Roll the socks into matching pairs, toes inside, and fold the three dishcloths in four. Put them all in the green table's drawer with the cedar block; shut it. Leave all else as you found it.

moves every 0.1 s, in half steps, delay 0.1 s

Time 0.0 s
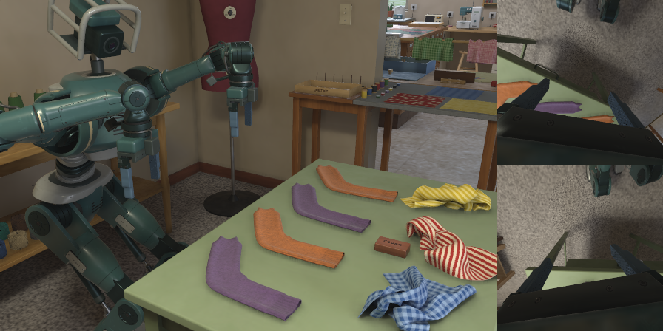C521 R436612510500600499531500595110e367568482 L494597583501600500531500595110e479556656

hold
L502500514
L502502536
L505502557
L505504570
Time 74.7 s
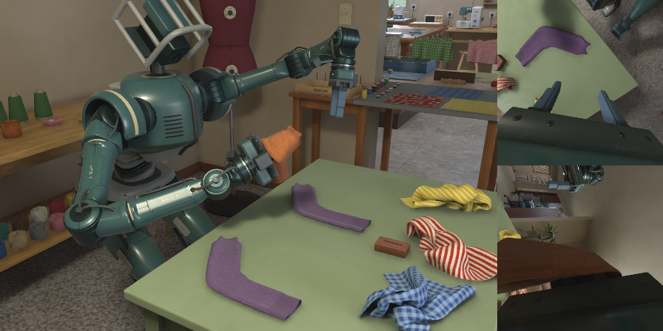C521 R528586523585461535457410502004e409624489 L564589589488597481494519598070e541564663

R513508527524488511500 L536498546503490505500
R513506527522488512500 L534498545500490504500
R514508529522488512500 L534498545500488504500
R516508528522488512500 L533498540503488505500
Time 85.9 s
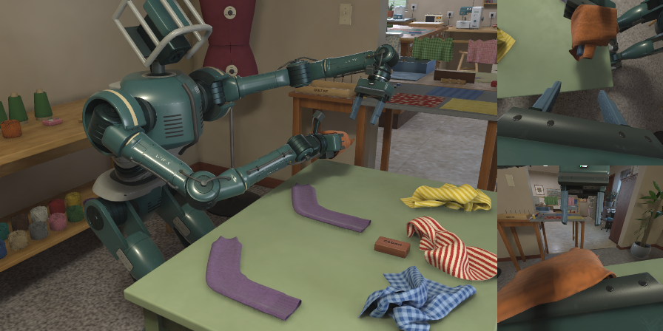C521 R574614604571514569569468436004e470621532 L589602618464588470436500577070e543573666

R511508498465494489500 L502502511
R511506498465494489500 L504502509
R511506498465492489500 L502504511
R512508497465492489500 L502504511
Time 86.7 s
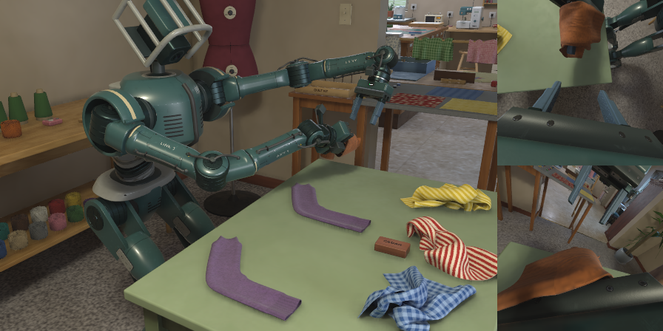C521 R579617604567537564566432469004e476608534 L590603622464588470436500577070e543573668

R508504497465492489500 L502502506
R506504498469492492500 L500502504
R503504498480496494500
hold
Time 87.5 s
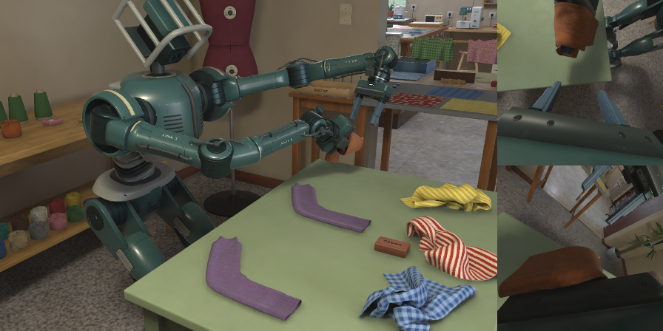C521 R580618603568547557562422491004e478602535 L590604623464588470436500577070e543574668

hold
hold
hold
hold
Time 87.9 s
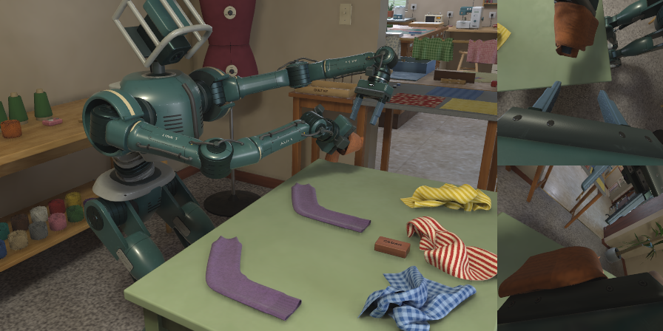C521 R580618603568547557562422491004e478602535 L590604623464588470436500577070e543574668

hold
hold
hold
hold
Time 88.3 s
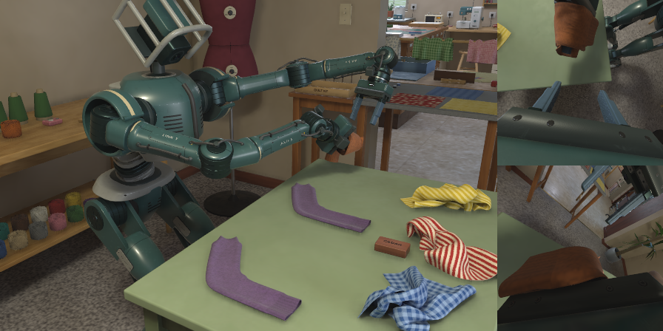C521 R580618603568547557562422491004e478602535 L590604623464588470436500577070e543574668

hold
hold
hold
hold
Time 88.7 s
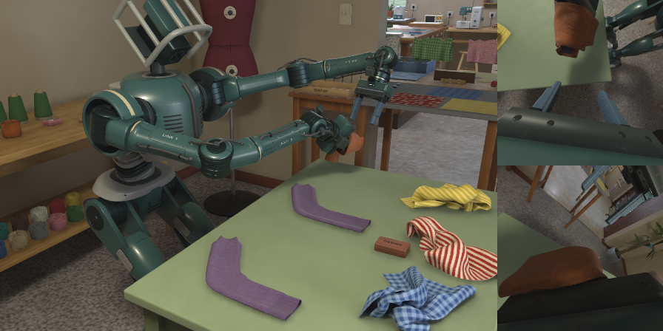C521 R580618603568547557562422491004e478602535 L590604623464588470436500577070e543574668

hold
hold
hold
hold
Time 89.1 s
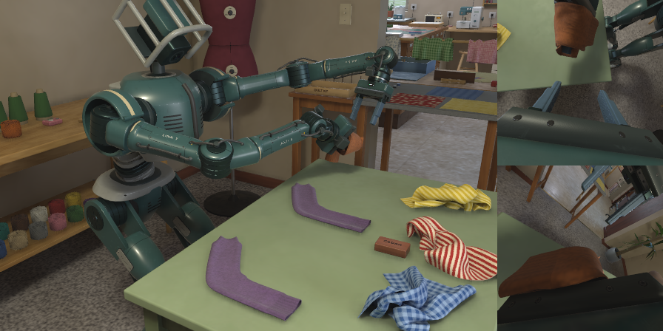C521 R580618603568547557562422491004e478602535 L590604623464588470436500577070e543574668

hold
R500508504497500499500 L497504499498496501500
R501518509496498500500 L493508500498494504500
R499526513494498502500 L491514501496494505500
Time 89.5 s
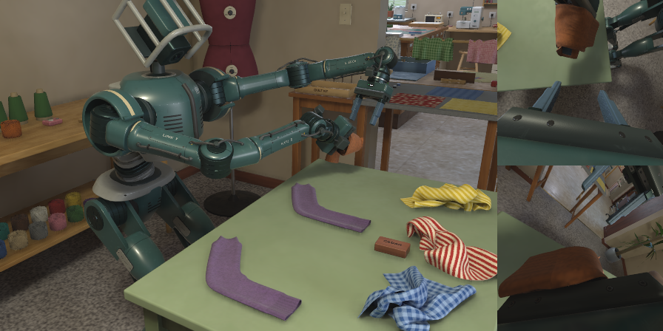C521 R580620603567548556562422492004e478603536 L589604623464588468434500575070e542574670

R499528513494498502500 L491516501496494505500e492506524
R499530513493496500500 L489518502498494504500
R499530513493496500500 L489518502497494502500
R494528513494498502500 L488522500495494503500
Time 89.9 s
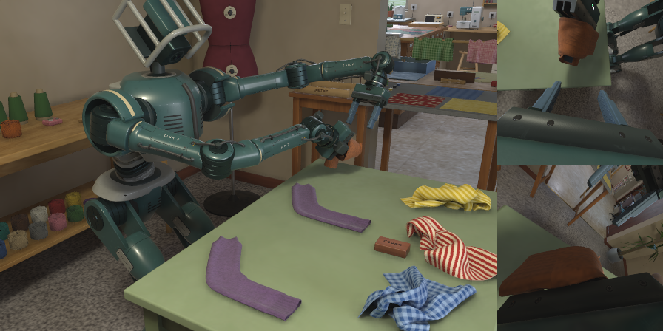C521 R580626606566551556563422497004e478604539 L587608623463586464431500573070e541576675

R493524514497500502500 L487522501495492503500
R490524514498500504500 L486520500496492505500
R487524513 L486522500496494505500
R485522514498500504500 L487522501496494505500
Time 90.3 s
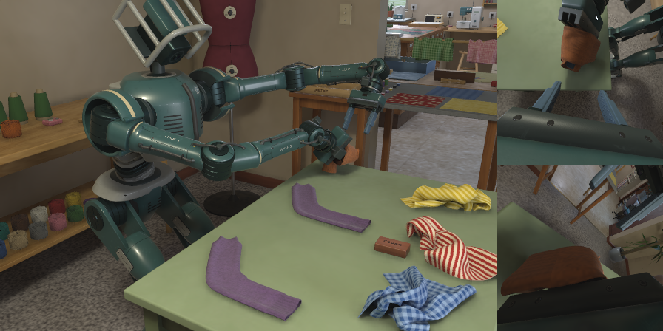C521 R578631609565553555564423499004e478606540 L584613623462583460428501569070e540579680

R487520513 L485520503498494504500
R486518516499500503500 L487520501497494502500
R485516514502502503500 L488520500495494503500
R487514513505504504500 L488518500496494505500
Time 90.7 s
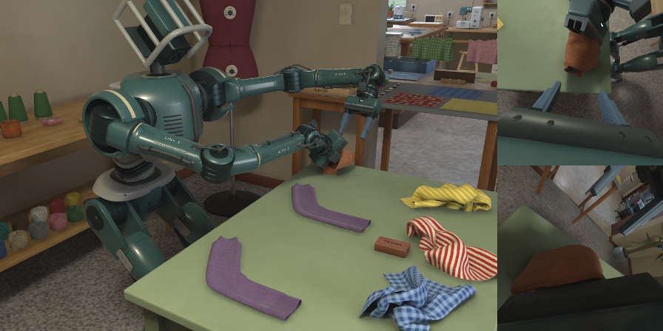C521 R575635612564554554566425498004e478608540 L581617623462581456424500566070e538582685

R488512515506504506500e499502498 L491514501496494505500
R490510514506504506500 L491514501497494502500
R490506511505504504500 L493512500497494502500
R494504506
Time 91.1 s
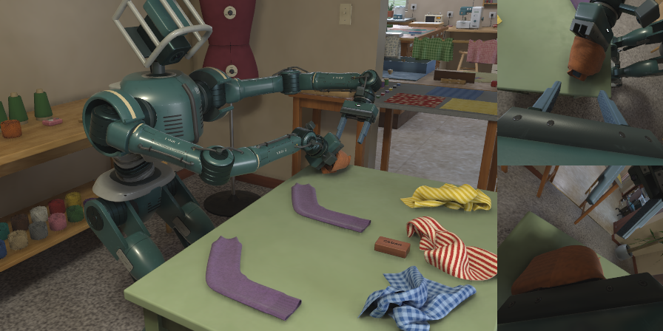C521 R573637615564554554568427492004e477609540 L580620624462579452422500562070e536584689

L500502500498498501500
hold
hold
hold
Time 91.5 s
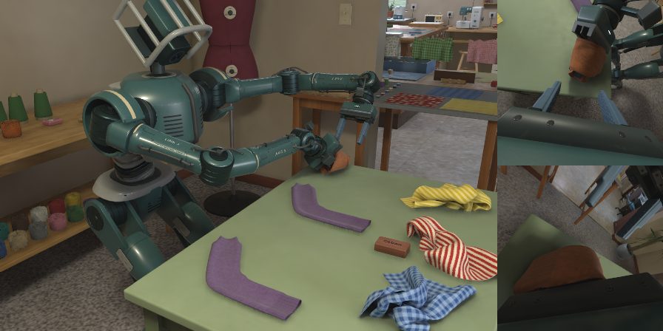C521 R573637615564554554568427492004e477610540 L580620624462579451421500561070e536584689

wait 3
L494508494500502500500
L491518489502504499503
L486524485502506499500
L484528482502506499500
L483530480502506499500
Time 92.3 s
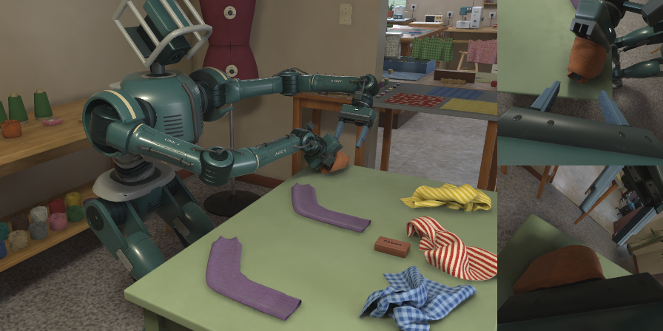C521 R573637615564554554568427492004e477610540 L577624621461579453423500564073e536585689

L481534479502506499500
L481534479500506500500
L480532480500506500503
L480532480502506499500
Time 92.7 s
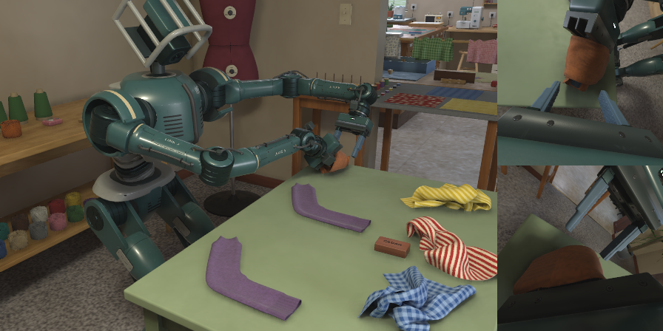C521 R573637615564554554568427492004e477610540 L574631617460580455426500567073e537588688

L483530480502506499500
L485526484502504499500
L488520489502504499500
L494512494
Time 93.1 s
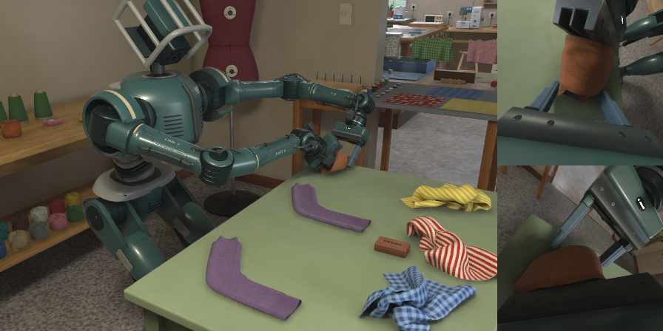C521 R573637615564554554568427492004e477610540 L570637613459581458429500570076e537589687

L498504497
hold
hold
hold
hold
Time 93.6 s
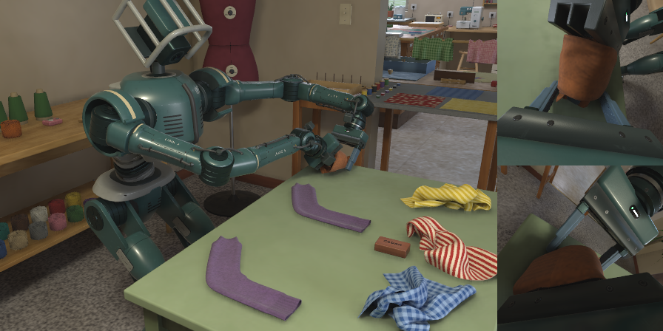C521 R573637615564554554568427492004e477610540 L569638612458581459429500571076e538589686

L500500500500500500497
L500500500500500500509
hold
L500500500500500500497
hold
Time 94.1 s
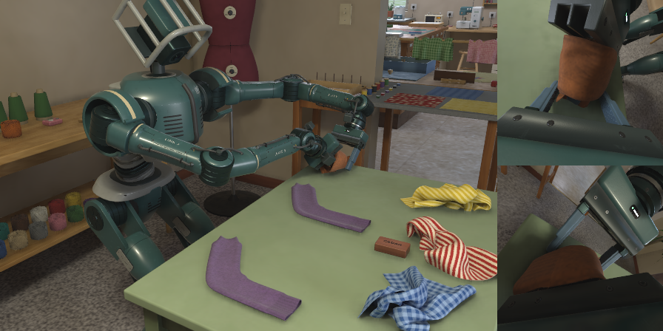C521 R573637615564554554568427492004e477610540 L569638612458581459429500570073e538589686

hold
L500500500500500500497
hold
L500500500500500500497
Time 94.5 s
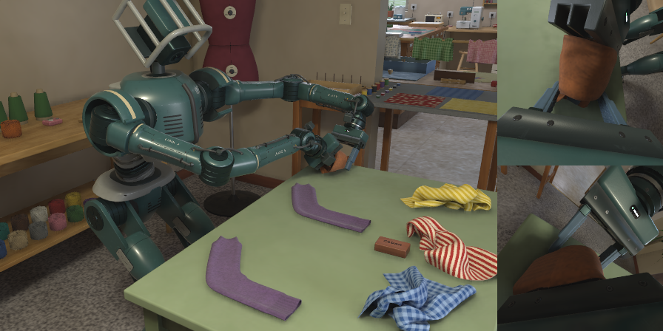C521 R573637615564554554568427492004e477610540 L570638612458581459429500570068e538589686

hold
L500500500500500500497
hold
L500500500500500500497
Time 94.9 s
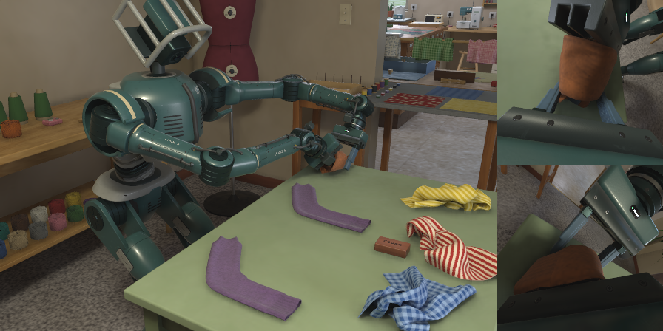C521 R573637615564554554568427492004e477610540 L570638612458581459429500570062e538589686

hold
L500500500500500500497
hold
L500500500500500500497
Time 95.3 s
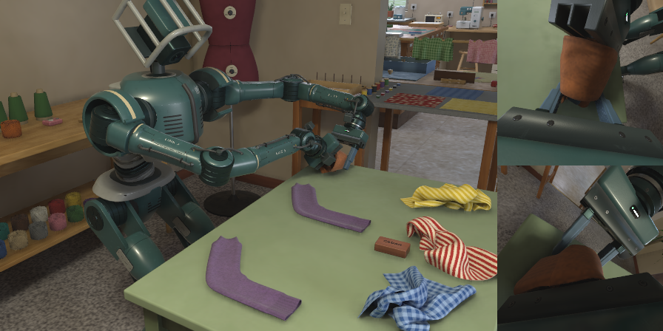C521 R573637615564554554568427492004e477610540 L570638612459581459429500570056e538589686

hold
L498500501500500500497
hold
R502500499500500500510
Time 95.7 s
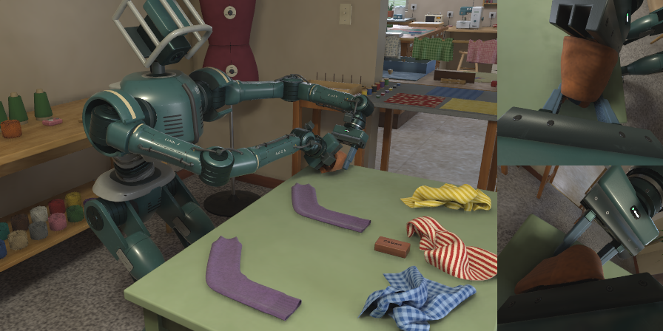C521 R572637615564554554568427492004e477610540 L570638612459581458429500570051e538589686

R501500497500500500509
hold
L498500501500502500500
hold
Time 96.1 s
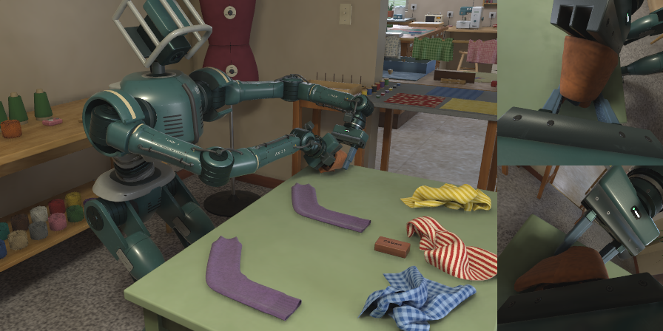C521 R572637615564554555568427492012e477610540 L570638612459581458429500571051e538589686

R501498497
R498496494
R495494492
R491492489
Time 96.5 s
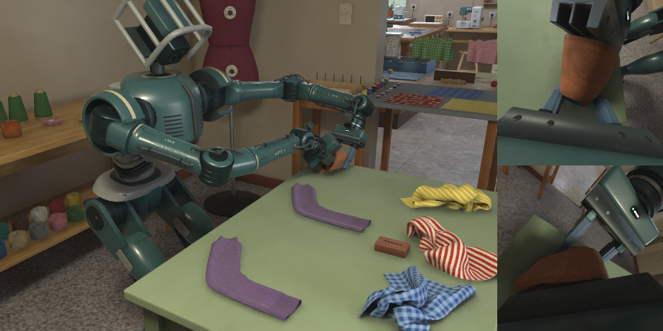C521 R572636615564554554568427492013e477610538 L569638612458581459429500571050e538589686

R490490488 L501502502500500500497
R488488489 L500502500500500500496
R486488490 L500500500
R486488490 L500500500500500500497
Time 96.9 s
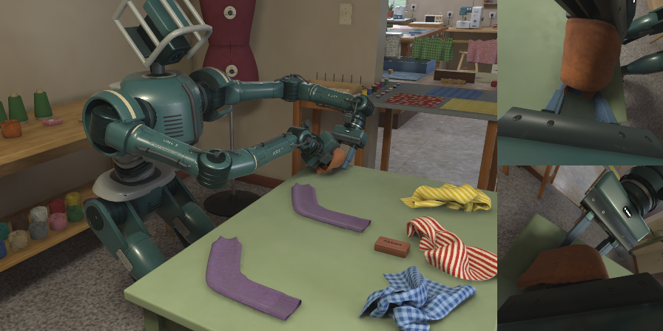C521 R569634612564554554568427492013e476610534 L569638612458581459429500571046e538589686

R490490495
R495496496 L500500500500500500497
hold
L500500500500500500497
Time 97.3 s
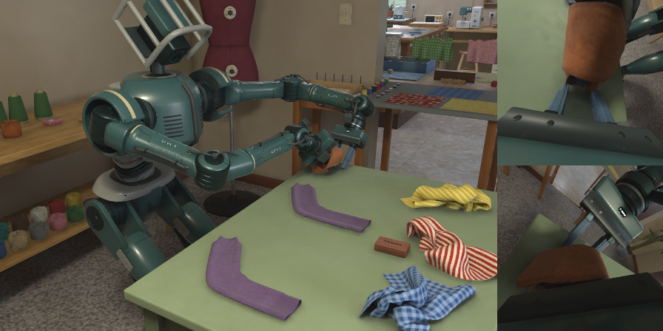C521 R568633611564554554568427492013e475610532 L569638612458581459429500571040e538589686

hold
R500500500 L500500500500500500497
hold
L500500500500500500497
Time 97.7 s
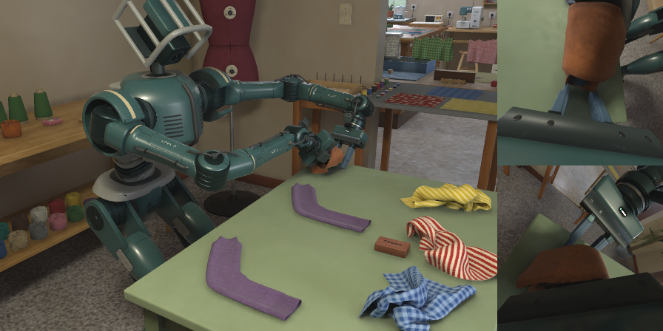C521 R568633611564554554568427492013e475610532 L569638612458581459429500571034e538589686

hold
L500500500500500500497
hold
L500500500500500500497
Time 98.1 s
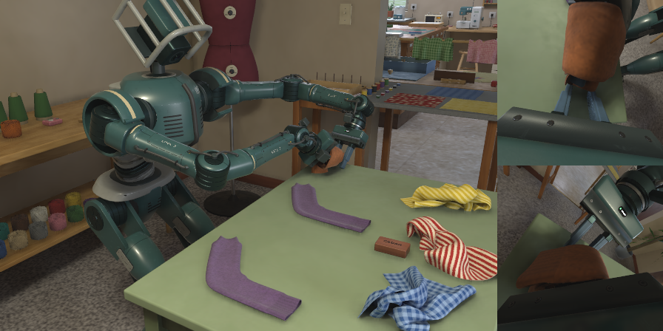C521 R568633611564554554568427492013e475610532 L569638612458581459429500571028e538589686

hold
L500500500500500500497
hold
L500500500500500500497
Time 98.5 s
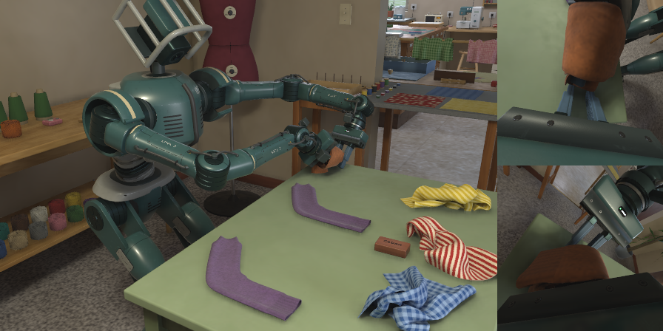C521 R568633611564554554568427492013e475610532 L569638612458581459429500571022e538589686

hold
L500500500500500500497
hold
L500500500500500500497
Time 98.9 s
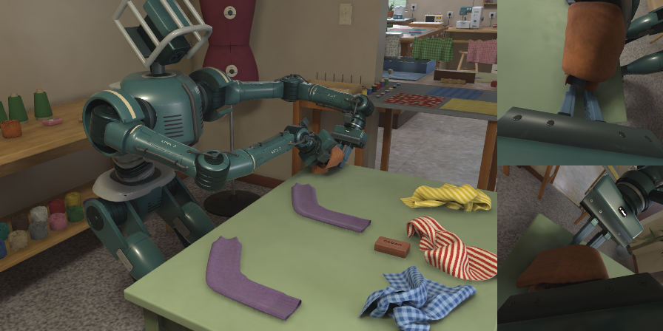C521 R568633611564554554568427492013e475610532 L570638612458581459429500571016e538589686

hold
L500500500500500500497
hold
L500500500500500500497
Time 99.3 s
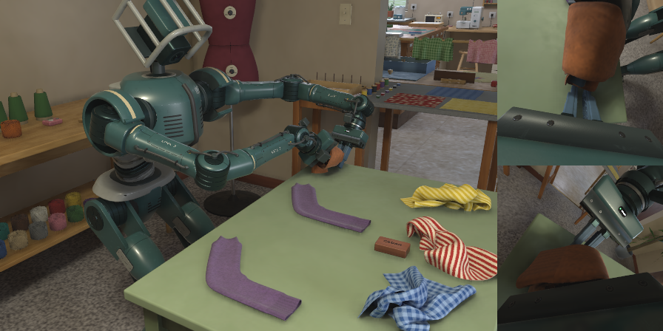C521 R568633611564554554568427492013e475610532 L570638612458581459429500571010e538589686

hold
L500500500500500500497
L500500500500500500540
L500500500500500500540
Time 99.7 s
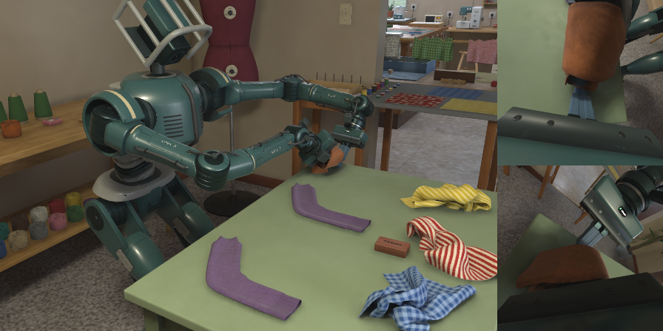C521 R568633611564554554568427492013e475610532 L570638612458581459429500571001e538589686

L500500500500500500540
L500500500500500500540
L500500500500500500540
L500500500500500500538
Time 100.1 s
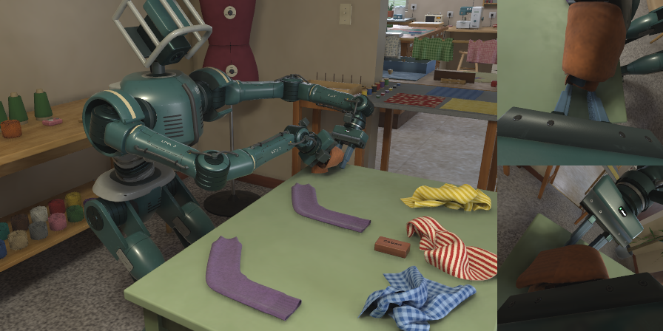C521 R568633611564554554568427492013e475610532 L570638612458581459429500571037e538589686

hold
hold
hold
hold
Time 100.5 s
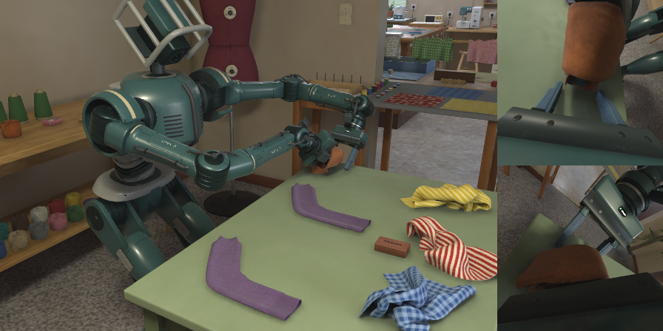C521 R568633611564554554568427492013e475610532 L570638612458581459429500571066e538589686

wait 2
R498504501 L494500499
R496510505 L491500497
R494514506 L487500494
R494514509 L484500494
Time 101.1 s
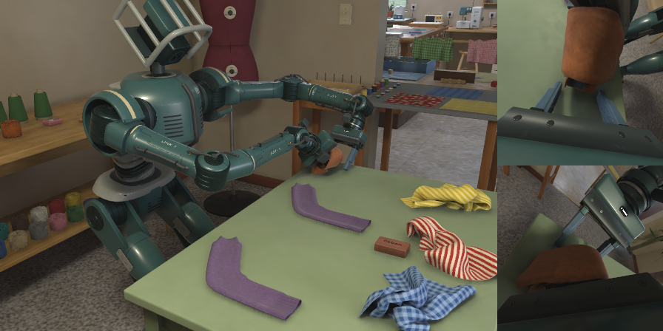C521 R567634611564554554568427492013e475611533 L568638612458581459429500571066e537589687

R494514506 L482500495
R494510506 L484498494
R498506504 L485498495
L488500496
